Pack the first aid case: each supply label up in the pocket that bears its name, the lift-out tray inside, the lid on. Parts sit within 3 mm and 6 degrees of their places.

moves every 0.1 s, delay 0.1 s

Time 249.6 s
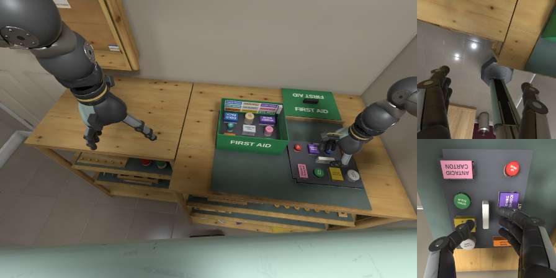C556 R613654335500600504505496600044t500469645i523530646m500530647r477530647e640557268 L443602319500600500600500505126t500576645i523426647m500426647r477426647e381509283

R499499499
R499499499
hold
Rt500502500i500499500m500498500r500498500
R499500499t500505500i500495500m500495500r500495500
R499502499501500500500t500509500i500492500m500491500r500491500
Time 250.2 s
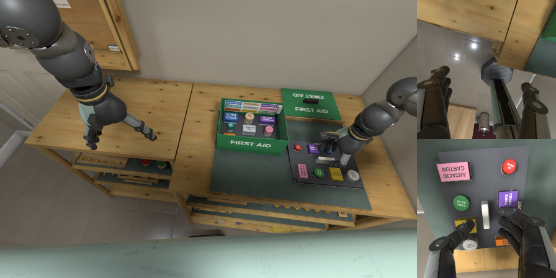C556 R613654334500600504510496599042t500470645i523529646m500529647r477529647e640557268 L443602319500600500600500505126t500576645i523426647m500426647r477426647e381509283

R499505498t500505500i500490500m500495500r500495500
R499507498501500500500t500505500i500496500m500495500r500495500
R499509499t500502500m500499500r500499500
R499510499501500500500t500509497i500497499m500495499r500495499
R499510499t500501500i500499500m500499500r500498500
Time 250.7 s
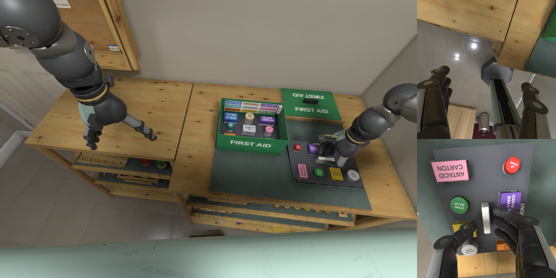C556 R613658334500600506510494599027t500477645i523521646m500522647r477521647e640558268 L443602319500600500600500505126t500576645i523426647m500426647r477426647e381509283

R500509499t500503499i500499500m500498499r500498499
R500505499t500512496i500494498m500493498r500494498
R499503499t500499500i500501500m500501500r500501500
Rt500506499i500497500m500497500r500497500
Rt500494502i500501501m500502501r500502501
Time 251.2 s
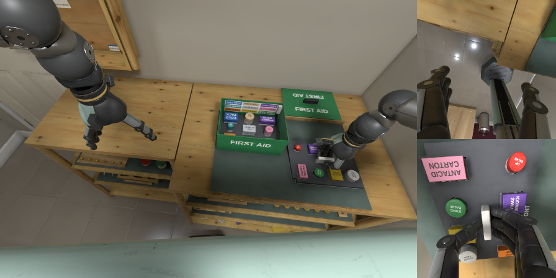C556 R613662334500600506510494599016t500484643i523518645m500518646r477517646e640559269 L443602319500600500600500505126t500576645i523426647m500426647r477426647e381509283

Rt500496502
Rt500495502i500501501
Rt500499501i500500501m500500501r500499501
Rt500504500i500496500m500496500r500496500
Rt500505500i500495500
Rt500505500i500495500m500495500r500495500
